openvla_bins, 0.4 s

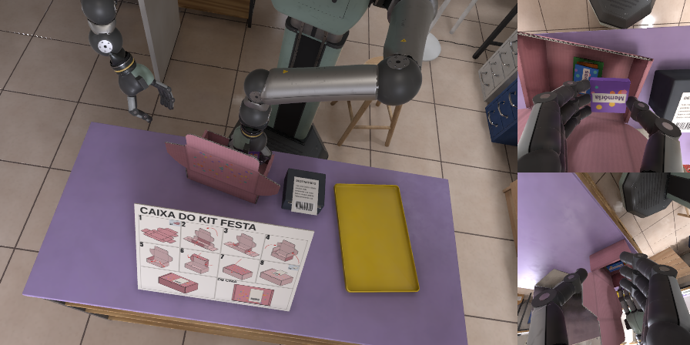R -293 -181 1064, 33 60 73, 68 -69 26, 49, tips 0 -34 145, 23 32 147, 0 32 147, -23 32 147. L -36 -46 1090, -12 44 89, 96 27 0, 51, tips 0 43 145, 23 -27 146, 0 -26 146, -23 -25 146. Base. Camera 1899, 10 -44 -89

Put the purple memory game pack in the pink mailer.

128 128 128 128 128 128 99 128 128 128 128 128 128 128 128 128 128 128 128 89 123 130 125 136 146 73 128 128 128 128 128 128 128 128 128 128 128 128 128 128 128
